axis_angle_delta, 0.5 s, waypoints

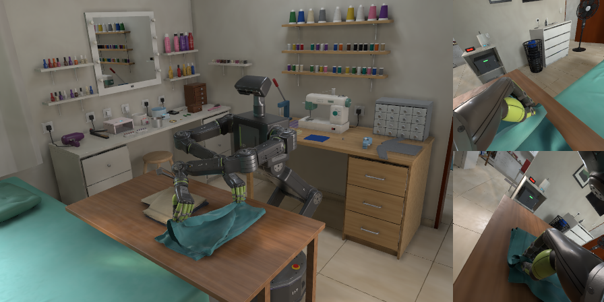R 301 167 828, 2 26 -97, 4 97 26, 2, tips 14 30 124, 21 46 124, 2 47 126, -13 47 122, -27 49 109. L 692 222 900, 46 13 -88, -7 -98 -18, 0, tips 14 -36 126, 21 -50 125, 5 -52 126, -13 -47 122, -28 -49 110. Base. Camera 1270 1388 1644, -56 -76 -34, -79 60 -5

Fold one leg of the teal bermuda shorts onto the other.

right position: 0.0 0.0 -0.1; gripper: 0.0; thumb: 0.4 2.7 -1.0; index: -0.2 -1.4 -0.7; middle: 0.3 -0.8 -0.5; ring: 0.0 0.0 0.0; little: 0.0 0.0 0.0
left position: 0.0 -0.4 -0.4; rotation: -0.68 0.40 -0.62 0.1; thumb: 0.2 -2.0 -0.6; index: -0.1 0.9 -0.4; middle: 0.0 0.4 -0.2; ring: 0.0 -0.1 0.0; little: 0.0 0.0 0.0
base: 0.0 0.0 0.0
